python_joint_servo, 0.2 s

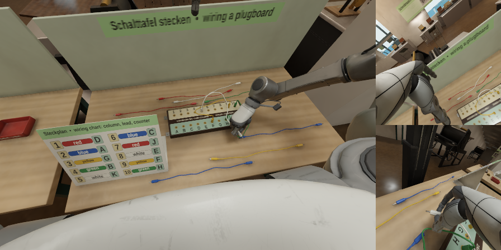R joints 71 73 -120 99 -39 48 69, 395 -318 880, -18 -8 -98, -39 92 0, 0, tips 18 42 122, 20 65 124, 7 48 68, -11 47 60. L joints 117 32 -69 84 -98 95 -103, 553 -106 1360, 0 0 -100, -100 0 0, 73, tips 9 10 133, 16 -112 134, 6 -47 80, -11 -44 71. Torso joints 813. Base. Head -10 59. Camera 123 -15 1495, 50 -9 -86, -18 -98 0
right.servo_j([1.248, 1.282, -2.088, 1.726, -0.687, 0.842, 1.205])
right.gripper.move(0.000)
right.move_thumb(0.018, 0.042, 0.122)
right.move_index(0.020, 0.065, 0.124)
right.move_middle(0.007, 0.048, 0.068)
right.move_ring(-0.011, 0.047, 0.060)
left.servo_j([2.044, 0.557, -1.198, 1.473, -1.703, 1.650, -1.792])
left.gripper.move(0.073)
left.move_thumb(0.009, 0.010, 0.133)
left.move_index(0.016, -0.112, 0.134)
left.move_middle(0.006, -0.047, 0.080)
left.move_ring(-0.011, -0.044, 0.071)
torso.move(0.813)
base.move(0.000, 0.000, 0.000)
head.move(-0.181, 1.031)

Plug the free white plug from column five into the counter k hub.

right.servo_j([1.320, 1.426, -2.040, 1.846, -0.733, 0.866, 1.152])
right.move_thumb(0.020, 0.057, 0.116)
right.move_index(0.021, 0.050, 0.117)
right.move_ring(-0.011, 0.046, 0.060)
left.servo_j([2.045, 0.556, -1.198, 1.473, -1.703, 1.650, -1.791])
left.gripper.move(0.074)
left.move_index(0.016, -0.113, 0.135)
left.move_middle(0.007, -0.047, 0.081)
left.move_ring(-0.010, -0.043, 0.072)
